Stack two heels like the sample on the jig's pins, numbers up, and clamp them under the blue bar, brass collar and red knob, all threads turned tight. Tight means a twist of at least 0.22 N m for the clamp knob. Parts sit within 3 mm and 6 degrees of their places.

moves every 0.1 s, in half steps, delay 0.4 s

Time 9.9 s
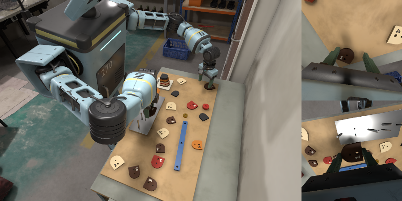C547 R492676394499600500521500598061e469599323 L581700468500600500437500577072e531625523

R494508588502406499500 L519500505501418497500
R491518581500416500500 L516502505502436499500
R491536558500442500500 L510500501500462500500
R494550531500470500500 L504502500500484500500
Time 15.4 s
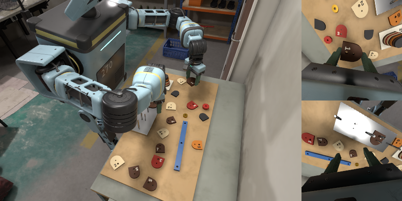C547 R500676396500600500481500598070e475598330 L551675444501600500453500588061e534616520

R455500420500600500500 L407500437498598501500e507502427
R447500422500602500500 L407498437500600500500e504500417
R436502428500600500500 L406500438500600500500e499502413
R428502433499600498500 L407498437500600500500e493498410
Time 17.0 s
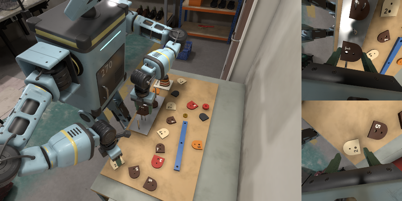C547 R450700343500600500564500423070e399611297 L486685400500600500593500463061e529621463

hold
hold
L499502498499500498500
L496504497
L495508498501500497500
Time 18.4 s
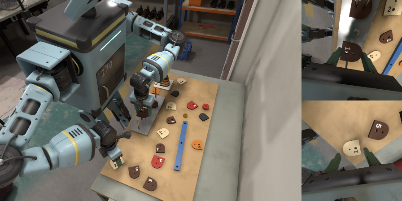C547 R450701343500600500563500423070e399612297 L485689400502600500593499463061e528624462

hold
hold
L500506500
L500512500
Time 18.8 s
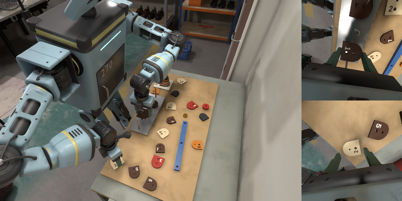C547 R450701343500600500563500423070e399612297 L485691400502600500593499464061e528624462

L498524501
L498534501
L500542500
L500542500
L498536501
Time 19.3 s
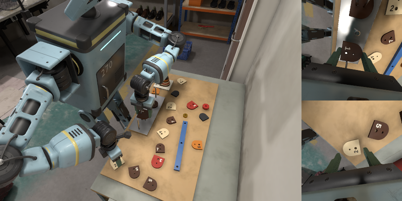C547 R450701343500600500563500423070e399612297 L485693400502600500593499464061e528625462

L500526500
L500514500
L500506500500500500510
L500502500500500500509
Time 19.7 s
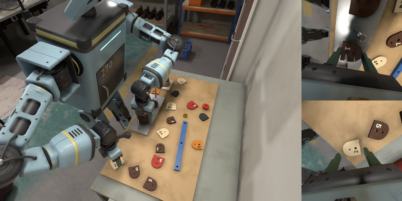C547 R450701343500600500563500423070e399612297 L485702400502600500593499464061e526630462

hold
hold
L500498500
L500490500
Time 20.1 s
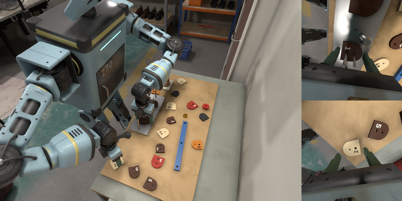C547 R450701343500600500563500423070e399612297 L485704400502600500593499463070e526632462

L502478499
L502452499e511468499
L504426503500496500500
L517408514500478500500
L533408525501456502500
L553420537501432502500
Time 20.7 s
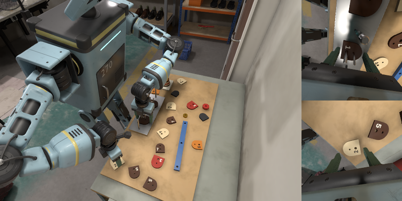C547 R450701343500600500563500423070e399612297 L485702400502600500593498463070e526631462

L566440548500414500500e529470571
L572466551500406500500e525482578
L572492551501404502500e517500580
L573520553501402502500e511518581
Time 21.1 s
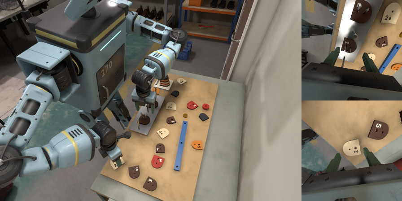C547 R450701343500600500563500423070e399612297 L489684403501600500598499479070e530621466

L573542553500402500500e504526580
L572564551500402500500e497538575
L568576547500408500500e490542568
L557582539500424500500e487542553
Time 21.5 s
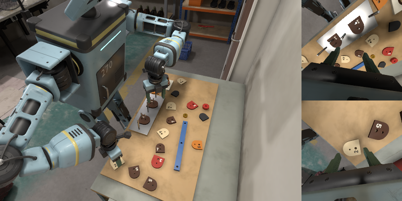C547 R450701343500600500563500423070e399612297 L502675412501600500593499537070e536618483

L541574528499446498500e487536535
L522552515499470498500
L506528506
L500510500
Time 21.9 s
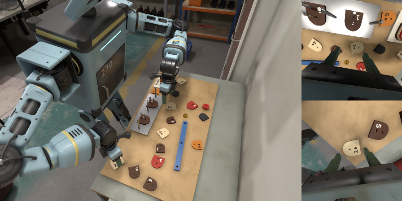C547 R451701343500600500563500423070e399612297 L519688424500600500537500593070e535625499

L499502498500500500500
L499500498
hold
hold
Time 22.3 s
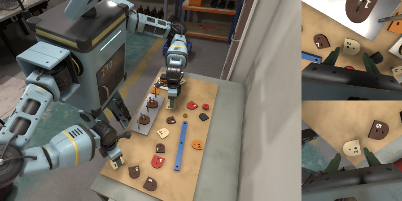C547 R450701343500600500563500423070e399612297 L525700429500600500512500599070e533631504

L500506500
L500514500
L498524501
L497532499500502500500
L498534501
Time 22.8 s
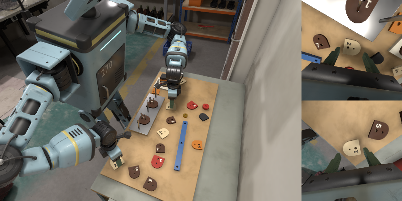C547 R450701343500600500563500423070e399612297 L525700428500600500511500599070e533631504

L498528501
L500516500
L500506500500500500480
hold
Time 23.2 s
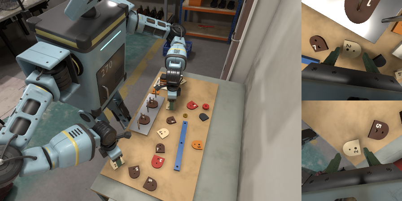C547 R450701343500600500563500423070e399612297 L525704429500600500512500599070e532634503

L500500500
hold
L500498500
L500490500
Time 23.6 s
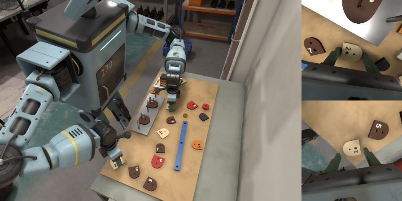C547 R450701343500600500563500423070e399612297 L524709429500600500512500599070e532636503

L499478498
L494454494500510500500
L484428488500524500500e515460489
L463412475500548500500e518450471
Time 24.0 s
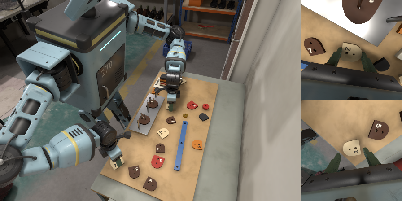C547 R450701343500600500563500423070e399612297 L524709429500600500512500599059e532636503

L443408461500572500500e517450449
L432408453503588501500e513450433
L430416450502594499500e506452425
L430440450500596500500e498464423
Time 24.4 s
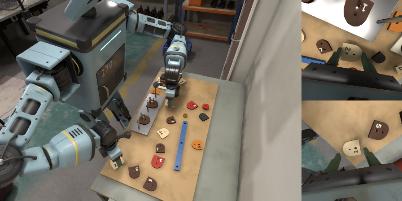C547 R451701343500600500563500423070e399612297 L522697427500600500525500597059e534631502

L429468451501596502500e493478422
L429486451500596500500e487488420
L429498451500594500500e481494421
L434512452498588501500e478502428
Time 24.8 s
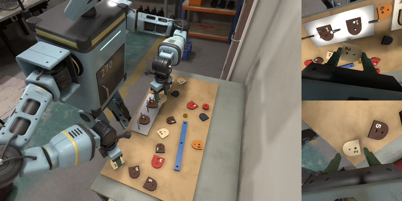C547 R451701343500600500563500423070e399611297 L507678416501600500579499561059e536620489

L442526459498576501500e475508439
L462546473498550501500
L483554486498524501500
L494548497500510500500
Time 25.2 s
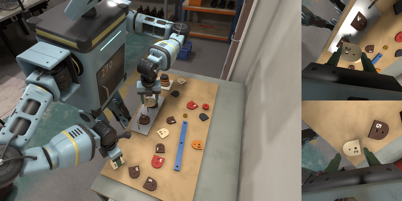C547 R450701343500600500563500423070e399612297 L492676406501600501600499495059e533617472

L499526498
L500510500
hold
hold
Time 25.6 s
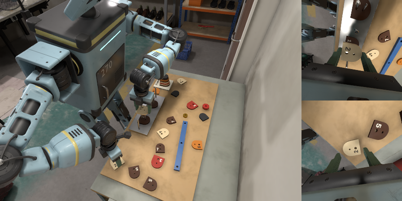C547 R450701343500600500563500423070e399611297 L485684400500600500593500464059e529621463

L500500500
hold
hold
L500502500
L502508499500498500500
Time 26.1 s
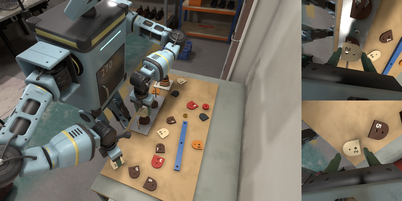C547 R450701343500600500563500423070e399611297 L485688400501600500593500463059e528623463

L503510501
L500508500
L500508500
L500508500
L500506500
L500506500
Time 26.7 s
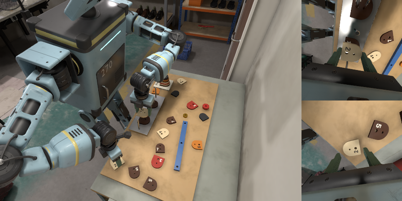C547 R450701343500600500563500423070e399611297 L485689400501600500593500464059e528624463

L500506500
hold
hold
hold
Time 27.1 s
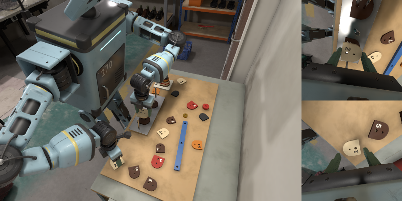C547 R450701343500600500563500423070e399611297 L485691400501600500593499464059e528624463

R500506500 L500506500
R500514500 L500516500
R501524502 L500532500
R501532502500498500500 L500542500499502498500
R501532502 L500540500
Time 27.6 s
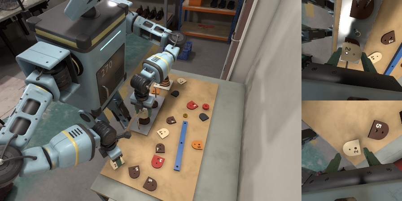C547 R450701343500600500563500423070e399611297 L485691400501600500593500464059e528625463

R500526500 L499532498
R500516500 L500520500
R500508500500500500480 L500510500500500500510
Re496506500
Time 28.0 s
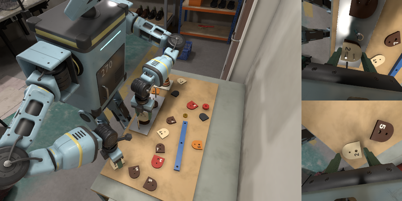C547 R451707343500600500564500423070e402613297 L485699400501600500593499463059e527628463

L500500500
hold
R500498500 L500498500
R500490500 L500492500
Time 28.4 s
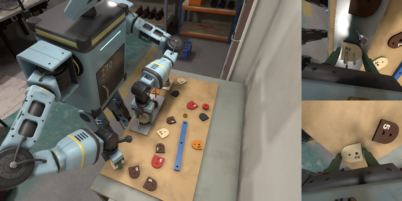C547 R451710344500600500564500423060e404615297 L485703400501600500593499463069e526631463

R503478501 L501478502
R512454505500492500500 L501452502e510468497
R526428510500476500500 L505428502
R558410522500450500500 L524412510500506500500
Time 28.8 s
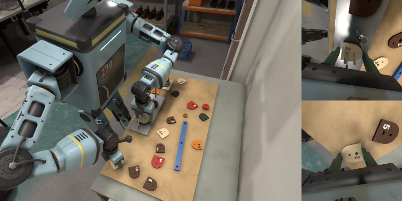C547 R451709343500600500564500423059e403615297 L485702400501600500593499463069e526631463

R583406534499426503500 L548408519502510499500
R596404545499412503500e610460504 L579412531502516499500
R596408552500406500500e614452514 L600424540501522502496
R589422556500404500500e611456522 L608450545501526502500
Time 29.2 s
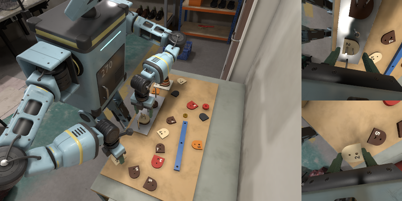C547 R455697345501600500573499432059e402613297 L486690401501600500593499462069e528625463

R580442561500404500500e608466529 L611478546500526500500
R573466564500404500500e604476538 L612500545500524500500
R568486567500402500500e595486543 L614518544500524500500
R558496571500402500500e588492547 L612546545500526500500
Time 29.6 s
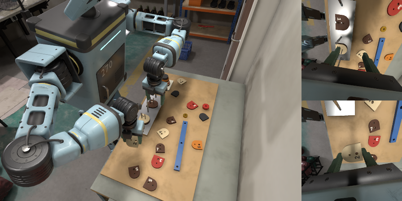C547 R475677355500600500600500492059e423604297 L504672408501600500587499450065e535612475

R547500575500404500500e583496550 L610570544500526500500
R540502579500404500500e579500554 L608582545500526500500
R533500583500404500500e572498558 L606580541499524498500
R524500587502402499500e569500562 L587580536501520497500
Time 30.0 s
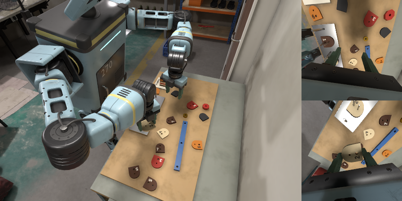C547 R491671368500600500580500560059e446599305 L528673418500600500576499435065e538610492

R515502592500404500500e564502565 L559574524501514497500
R506500596500404500500e563502570 L529554511500508500500
R500498598499402498500e558500578 L512524500
R492506603500404500500e555506581 L500514500
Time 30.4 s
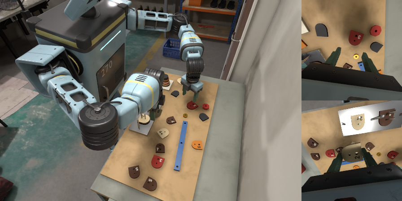C547 R499671386500600500520500598059e463598317 L551690427500600500563500422065e537617501

R484510606500406500500
R477532602500412500500 L500500500
R478554591500424500500
R483566560500450500500
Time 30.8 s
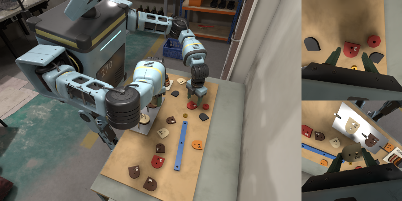C547 R500671407500600499450501587059e477599333 L557700430500600500559500419065e536622500

R491566528502474499500
R496550509
R498528501
R500510500500500500500
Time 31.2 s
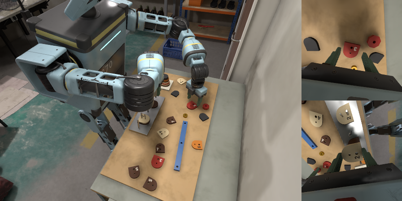C547 R496680428500600499410500543059e487603352 L557700430500600500559500419065e536622500

hold
hold
hold
hold
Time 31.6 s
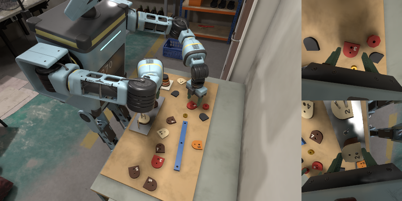C547 R495689430501600500407501537059e488610356 L557700430500600500559500419065e536622500

R502502499
R503506496501500502500
R501508497
R502508499
R500508500
R500508500
R500508500
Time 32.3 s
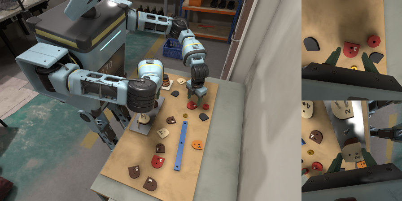C547 R495689429500600500407500537059e488611356 L557700430500600500559500419065e536622500

R500506500
R500504500
hold
hold
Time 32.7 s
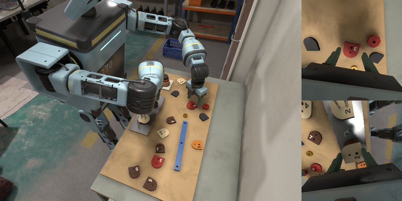C547 R495691429499600500407499536059e488612356 L557700430500600500559500419065e536622500

hold
R501508502 L500506500
R501518502 L498514501
R500532500 L498524501
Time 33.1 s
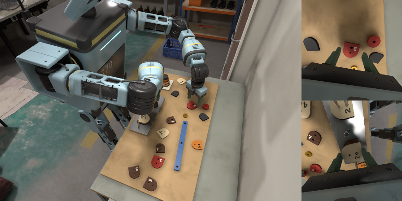C547 R495692429500600500407499537059e488612356 L557700430500600500559500419065e536622500

R500542500 L498532501
R500542500 L497534499
R500534500 L497526499
R501520502 L500514500
R500508500500500500510 L500508500500502500480
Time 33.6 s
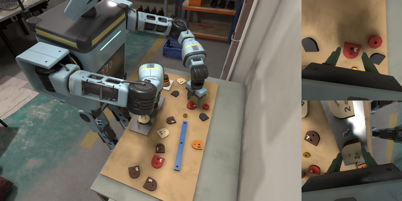C547 R495696429500600500407499536059e488615357 L557703430500600500559500419065e536624500

hold
L500500500500500500500
hold
hold
